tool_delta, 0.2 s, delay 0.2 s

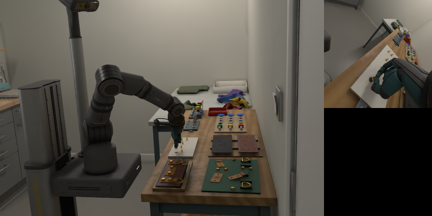R 33 513 1503, -2 99 -12, 18 12 98, 0, tips 14 32 90, 16 45 91, 6 37 55. Base. Camera 546, -1 22 98, 100 6 0

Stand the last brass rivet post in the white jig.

R501500502500500500500t501504498i500497498m500500500 B500500500
